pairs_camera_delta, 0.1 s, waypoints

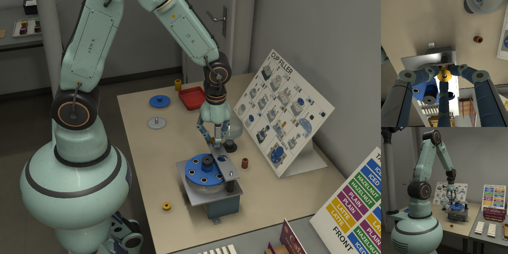R 75 38 1148, 2 78 62, 93 22 -30, 21, tips 0 -18 146, 16 9 146, -17 8 146. Base. Camera 1727, -2 -78 -62

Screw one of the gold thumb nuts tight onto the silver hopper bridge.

position x=+1 y=+0 z=+0 rotation rx=+0.8 ry=+31.0 rz=+24.5 grip=-14 thumb thumb_x=+0 thumb_y=+15 thumb_z=-7 index index_x=-19 index_y=-10 index_z=-11 middle middle_x=+19 middle_y=-10 middle_z=-11 | base forward=+0 left=+0 turn_left=+0.0
